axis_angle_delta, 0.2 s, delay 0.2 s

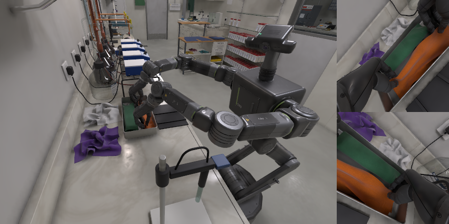R 624 -286 29, -7 0 -100, 100 1 -7, 1, tips 15 34 125, 21 51 126, 3 50 127, -13 47 122, -27 49 110. L 616 -78 31, -7 1 -100, -96 27 7, 1, tips 15 -34 125, 21 -50 125, 4 -50 126, -12 -47 122, -28 -50 109. Base. Camera 675 561 547, -23 -79 -57, -96 26 2

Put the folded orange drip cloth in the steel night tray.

right position: 0.0 0.2 0.0; gripper: 0.0; thumb: 0.1 1.6 -0.5; index: -0.1 -0.8 -0.3; middle: 0.1 -0.6 -0.3; ring: 0.0 0.0 0.0; little: 0.0 0.1 0.0
left position: 0.0 0.2 -0.1; gripper: 0.0; thumb: 0.2 -1.4 -0.4; index: -0.1 0.7 -0.3; middle: 0.0 0.4 -0.2; ring: 0.0 0.0 0.0; little: 0.0 0.0 0.0
base: 0.0 0.0 0.0
